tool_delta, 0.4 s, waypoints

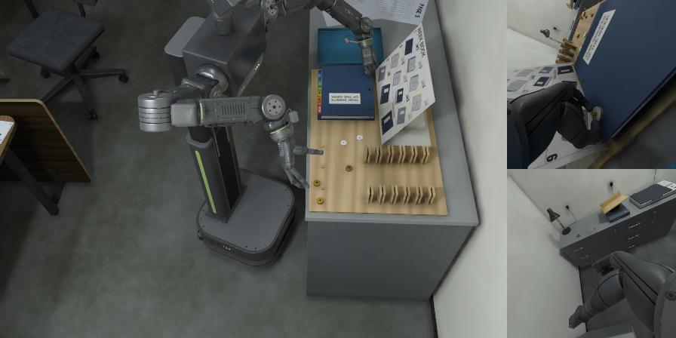R 70 1107 752, 83 53 -19, -44 41 -80, 81, tips 13 -10 103, 18 89 104, 3 90 105, -11 90 102, -24 88 86. L 387 1579 1576, 36 93 -5, 8 2 100, 9, tips 15 -23 91, 15 -52 92, 5 -37 57, -9 -35 50, -18 -33 46. Base. Camera 1624, -7 82 57, 100 8 0

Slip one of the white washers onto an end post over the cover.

R500500500500500500500 L500500500500500500502t500502500i500499500m500500500r500500500l500500500 B500500500
